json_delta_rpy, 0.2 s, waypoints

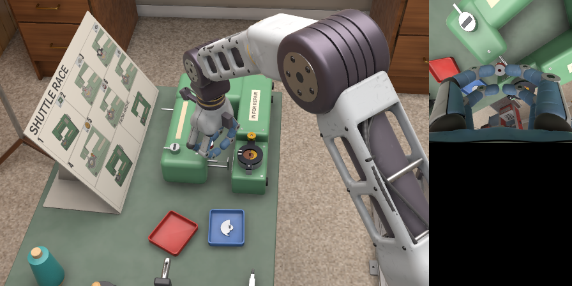R 683 -485 111, 0 -1 -100, -57 -82 1, 14, tips 18 -16 131, 18 15 131, -18 10 129, -18 -10 129. Base. Camera 550 275 999, 11 -65 -75, -99 -12 -4

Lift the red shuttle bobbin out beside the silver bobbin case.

{"arm": {"position": {"x": 33.1, "y": 0.1, "z": -7.0}, "rotation": {"roll": -0.1, "pitch": -0.2, "yaw": 0.0}, "grip": 0.00, "thumb": {"thumb_x": 0.0, "thumb_y": 3.2, "thumb_z": -1.9}, "index": {"index_x": 0.0, "index_y": -6.0, "index_z": -3.0}, "middle": {"middle_x": 0.0, "middle_y": -0.5, "middle_z": -1.1}, "ring": {"ring_x": 0.0, "ring_y": 0.5, "ring_z": 0.9}}, "base": {"forward": 0.0, "left": 0.1, "turn_left": 0.0}}
